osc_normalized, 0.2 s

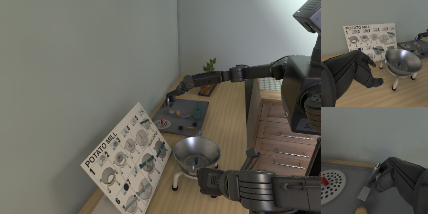R 715 -251 888, 16 41 -90, 93 -37 0, 9, tips 13 24 104, 13 52 106, 6 38 53, -8 35 48, -18 35 43. L 368 412 1036, -1 -64 -76, -100 0 0, 23, tips 13 -14 104, 13 -64 105, 5 -36 62, -8 -34 56, -17 -33 50. Base. Camera 340 841 1498, 33 -82 -47, -94 -33 -7

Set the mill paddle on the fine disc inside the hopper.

[-0.073, 0.132, 0.177, 0.000, -0.001, 0.042, 1.00, 0.000, 0.000, 0.000, 0.000, 0.000, 0.000, 0.000, 0.000, -0.006, 0.001, 0.005, -0.006, 0.000, 0.000, 0.000, 0.000, 0.000, 0.000, 0.000, 0.000, 0.000, 0.43, 0.000, 0.000, 0.000, 0.000, 0.000, 0.000, 0.000, 0.000, 0.000, 0.000, 0.000, 0.000, 0.000, 0.000, 0.000, 0.000, 0.000, 0.000]
